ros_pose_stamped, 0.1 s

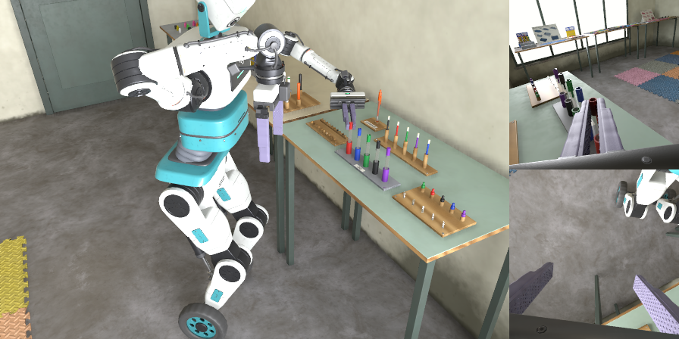R 338 -370 328, 0 0 -100, 0 100 0, 128. L 492 165 122, 20 -95 -25, -98 -21 0, 11. Base. Camera 592 -1340 890, -25 80 -54, 96 27 -4
right_pose: {position: {x: 0.3377, y: -0.3700, z: 0.3275}, orientation: {x: 0.000, y: 1.000, z: 0.000, w: 0.000}}
right_gripper: {position: 0.1280}
left_pose: {position: {x: 0.4921, y: 0.1648, z: 0.1217}, orientation: {x: 0.615, y: -0.497, z: 0.476, w: 0.386}}
left_gripper: {position: 0.0107}
base: {forward: 0.0000, left: 0.0000, turn_left: 0.000}

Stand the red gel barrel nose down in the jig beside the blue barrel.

left_pose: {position: {x: 0.4922, y: 0.1650, z: 0.1220}, orientation: {x: 0.615, y: -0.497, z: 0.476, w: 0.386}}
left_gripper: {position: 0.0257}
